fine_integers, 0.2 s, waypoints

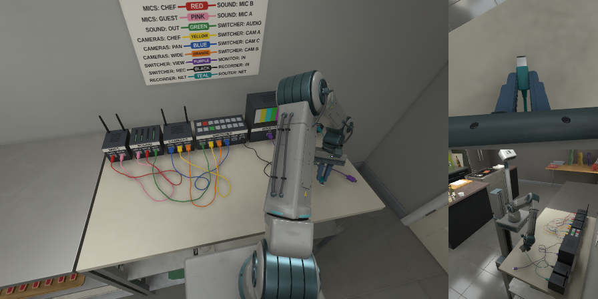R 368 -346 69, -39 17 -90, 40 92 0, 14. Base. Camera 1 134 738, 66 -13 -74, -20 -98 0
36792,-34615,6882,-5535,-26484,-1178,1379,0,0,0

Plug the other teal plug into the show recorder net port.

36633,-37002,7271,-2026,-26926,-390,0,2,0,3
